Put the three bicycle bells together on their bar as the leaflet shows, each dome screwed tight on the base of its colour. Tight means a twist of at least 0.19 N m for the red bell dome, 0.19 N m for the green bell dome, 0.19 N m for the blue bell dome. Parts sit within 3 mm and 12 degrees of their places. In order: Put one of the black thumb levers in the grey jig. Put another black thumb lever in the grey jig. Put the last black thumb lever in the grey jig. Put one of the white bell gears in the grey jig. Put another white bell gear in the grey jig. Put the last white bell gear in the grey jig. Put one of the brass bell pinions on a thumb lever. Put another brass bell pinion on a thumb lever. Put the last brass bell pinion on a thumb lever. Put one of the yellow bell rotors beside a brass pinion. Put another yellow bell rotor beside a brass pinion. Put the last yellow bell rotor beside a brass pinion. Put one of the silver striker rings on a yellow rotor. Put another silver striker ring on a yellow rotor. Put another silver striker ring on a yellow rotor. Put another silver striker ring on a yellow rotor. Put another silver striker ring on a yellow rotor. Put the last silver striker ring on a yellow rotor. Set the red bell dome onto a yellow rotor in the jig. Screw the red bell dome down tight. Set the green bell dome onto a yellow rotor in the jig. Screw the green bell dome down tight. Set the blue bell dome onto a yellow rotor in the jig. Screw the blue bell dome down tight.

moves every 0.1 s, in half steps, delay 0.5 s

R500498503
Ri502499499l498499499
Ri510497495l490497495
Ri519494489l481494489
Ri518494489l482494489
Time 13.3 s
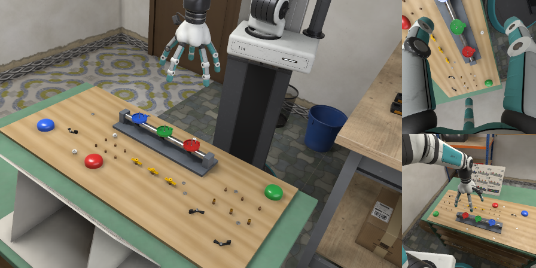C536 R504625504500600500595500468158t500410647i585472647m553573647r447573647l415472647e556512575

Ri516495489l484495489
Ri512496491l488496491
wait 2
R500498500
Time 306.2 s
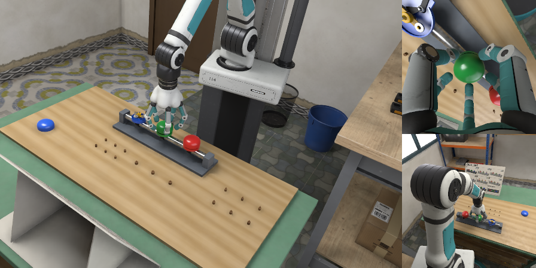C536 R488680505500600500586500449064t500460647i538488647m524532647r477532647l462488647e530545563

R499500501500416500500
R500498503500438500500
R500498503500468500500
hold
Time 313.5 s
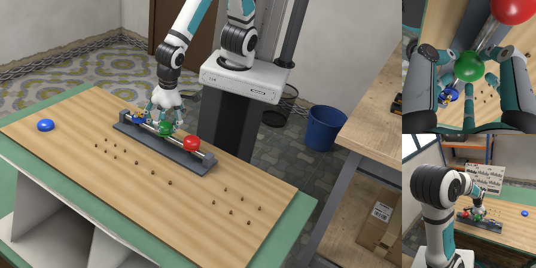C536 R488680505500600500427500431062t500461646i537488647m523532646r477532647l462488647e530545563

R500498500500396500500
R499498501500394500500
R500498503500394500500
R500498503500396500500
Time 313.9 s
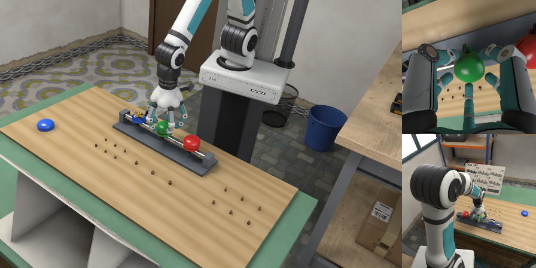C536 R488680505500600500497500400062t500461646i537488647m523532646r477532647l462488647e530545563

R500498503500396500500
R500498503500394500500
R500500503500394500500
R501500501500394500500
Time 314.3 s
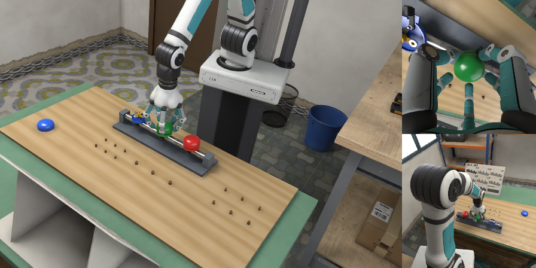C536 R488680505500600500568500427062t500461646i537488647m523532646r477532647l462488647e530545563

R500498500499398499500
R499498501499418499500
R500498503500440500500
R500498503499468501500
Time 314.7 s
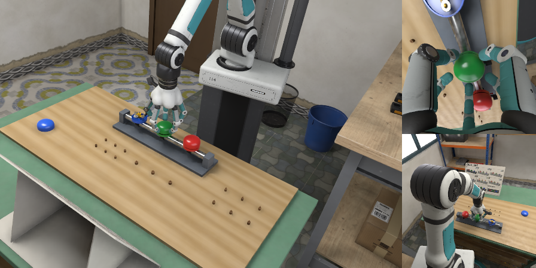C536 R488680505500600500600500496062t500461646i537488647m523532646r477532647l462488647e530545563

hold
R500500503500498500500
hold
hold
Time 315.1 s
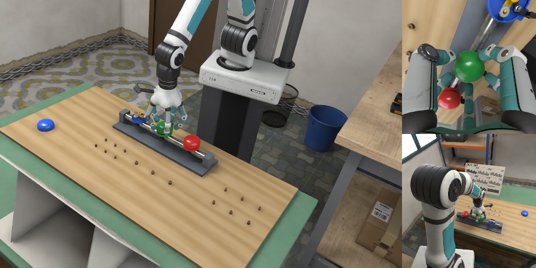C536 R488680505500600500581499558062t500461646i537488647m523532646r477532647l462488647e530545563

R499498501500506500500t500501500i498500500m500499500r501498500l502500500
R499498501500510500500t500505500i495501500m498496500r503495500l505501500
R499498501500518500500
R500498503500528500500t500505500i495501500m498497500r503496500l505502500
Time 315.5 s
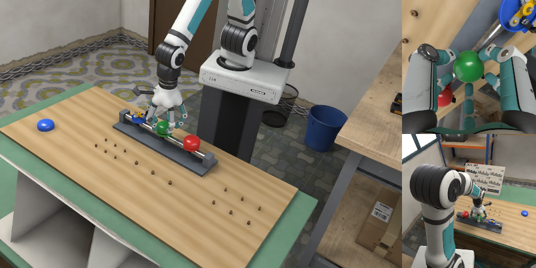C536 R488680505500600500575500566062t500461646i537488647m523532646r477532647l462488647e530545563

R501498501500544500500t500505500i495502500m497497500r500500499l505502500
R500498503500562500500t500499500m497497500l501500500
R500500503500584500500t500499500i500501500m499499501
R500500503500598500500t500506498i493502497m496495498r505493498l508501497
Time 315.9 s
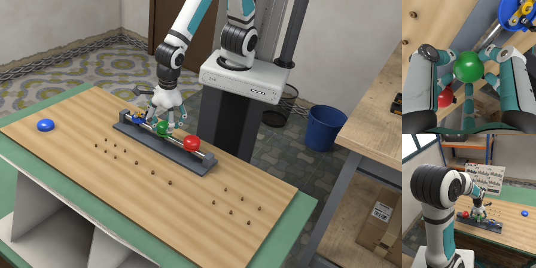C536 R488680505500600500578500562057t500464646i535489647m522530646r479529647l465489647e530545563

R500500500500604500500t500511496i487505494m492489495r510487495l515504494
R499500501500604500500t500515494i482506491m489485491r512483492l520506491
R499498501500604500500t500513495m489486492
R499498501500604500500l519504492
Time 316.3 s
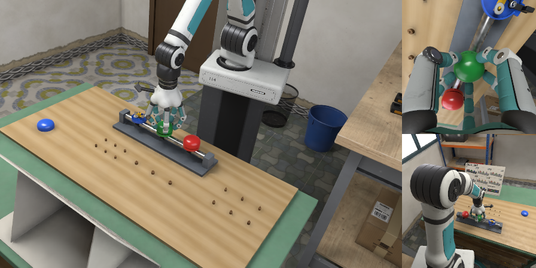C536 R488680505500600500596500528053t500466647i531490647m520528647r479529646l467490647e530545563

R499498501500606500500i483506493
R499498501500606500500
R499498501500604500500
R499498501500604500500
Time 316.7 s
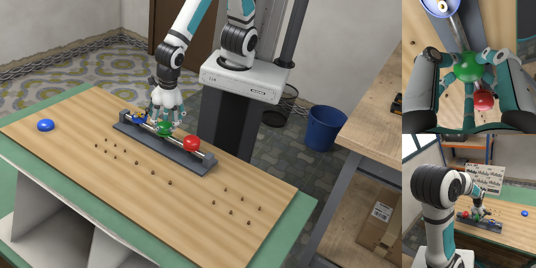C536 R488680505500600500589500454048t500468646i530490646m520526646r481526646l469491646e530545563

R499498501500604500500
R499498501500604500500
R499498501500606500500
R499498501500606500500i483507492m488488493r510485493
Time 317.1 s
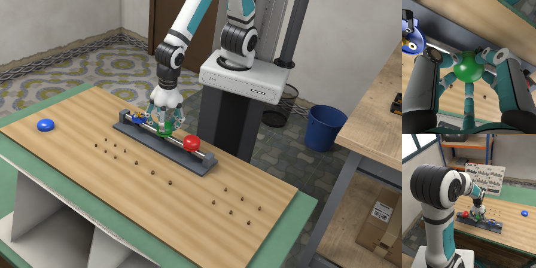C536 R488680505500600500531500405048t500468646i530490646m520526646r482526646l469491646e530545563

R499498501500604500500
R499498501500604500500
R499498501500604500500
R499498501500604500500
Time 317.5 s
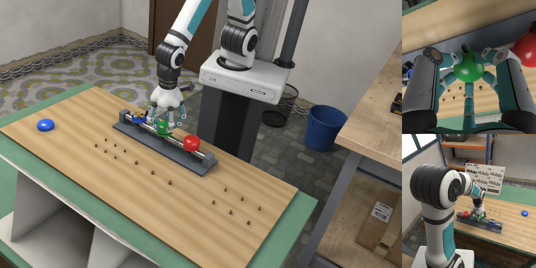C536 R488680505500600500456500410048t500468646i530490646m520526646r482526646l469491646e530545563

R497498503500606500500
R497498503500606500500
R500498503500604500500
R500498503500604500500
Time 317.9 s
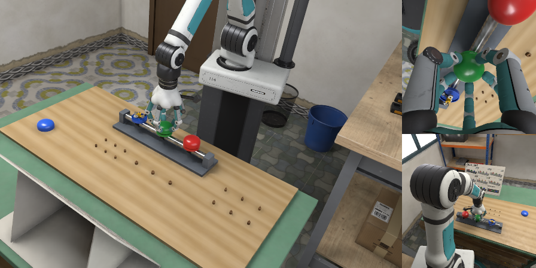C536 R488680505500600500406500467048t500468646i530490646m520526646r482526646l469491646e530545563

R500498503500606500500
R500498503500606500500
R500498503500604500500
R500498503500604500500
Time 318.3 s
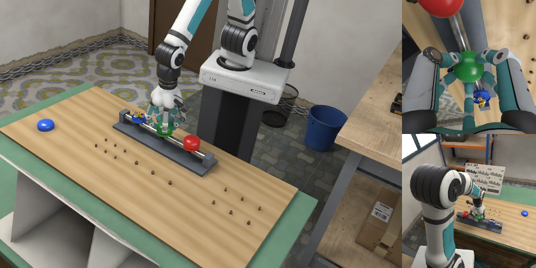C536 R488680505500600500409500542048t500468646i530490646m520526646r481526646l469491646e530545563

R500498503500604500500
R500498503500590500500
R500498503500570500500
R500498503500542500500
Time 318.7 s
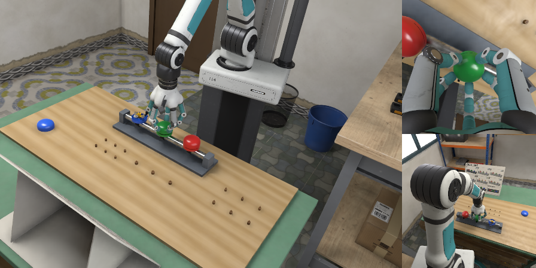C536 R488680505500600500465500594048t500468646i530490646m520526646r481526646l469491646e530545563

R500498503500518500500
hold
Ri484508492r511485492l519504492
Rt500512495i485507493m490489494r510486493l517503493
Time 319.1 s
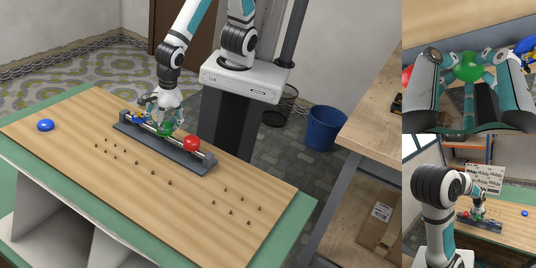C536 R488680505500600500533500594048t500468646i530490646m519526646r481526646l469491646e530545563

R500498503500498500500t500505498i493503497m495495497r505494497l508502497
R500498503500496500500t500499500i500499500m501500500r500500501l500501500
R500498503500492500500r500501500l499500500
R499498501500488500500i501500500m501500500r500501500
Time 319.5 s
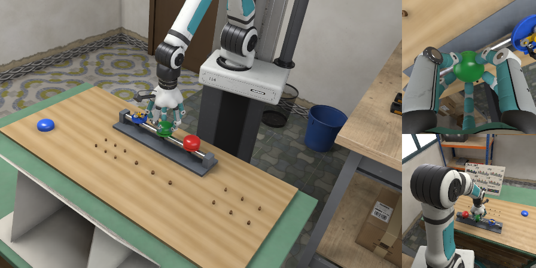C536 R488680505500600500546500589048t500468646i530490646m519526646r481526646l469491646e530545563

R499500501500476500500t500499500i501500500m500501500l500500499
R500500503500462500500t500498500i502500500m501502500r499501500l499500500
R501498501500438500500t500495500i505498500m503504500r498504500l496498500
R501498501500414500500t500494500r497505500l495498500
R499498501500400500500t500496500i504499500m502503500r498504500l496498500
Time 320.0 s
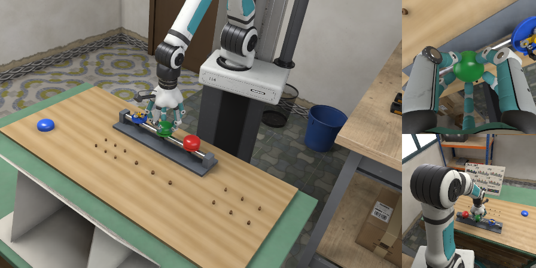C536 R488680505500600500542500591051t500466646i531489646m521527646r480527646l467490647e530545563

R499500501499396499500t500499500r499502500
R499500501499394499500
R500498503500394500500
R500498503500394500500
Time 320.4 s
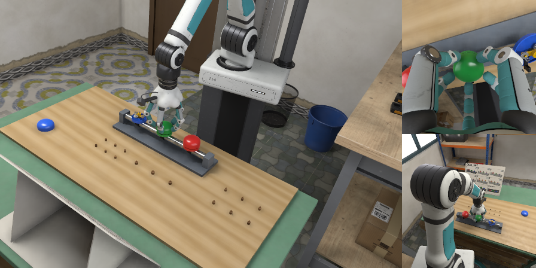C536 R488680505500600500507500600058t500463647i534489646m522529646r478530646l465489647e530545563

R500498503500394500500
R499498501499396499500
R500498500499396499500
R500498500500396500500
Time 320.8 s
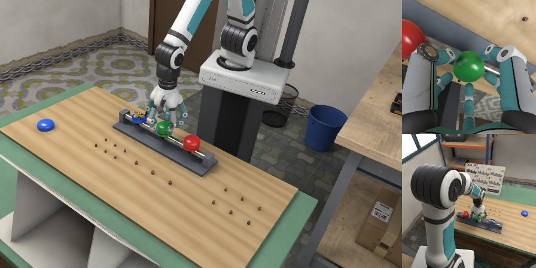C536 R488680505500600500435500576063t500460647i537488646m523531646r477532647l462488646e530545563

R500500503500394500500
R500500503500394500500
R500498503500396500500
R500498503500396500500
